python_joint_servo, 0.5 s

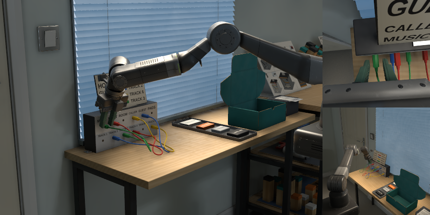R joints -49 79 24 -17 63 51, 691 536 113, 37 2 -93, 7 -100 0, 30. Torso joints 438. Base. Camera -650 1479 552, 72 -65 -23, -67 -74 -1
arm.servo_j([-0.850, 1.375, 0.413, -0.303, 1.091, 0.888])
arm.gripper.move(0.030)
torso.move(0.438)
base.move(0.000, 0.000, 0.000)

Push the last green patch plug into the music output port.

arm.servo_j([-0.870, 1.064, 0.867, -0.336, 0.962, 0.960])
arm.gripper.move(0.099)
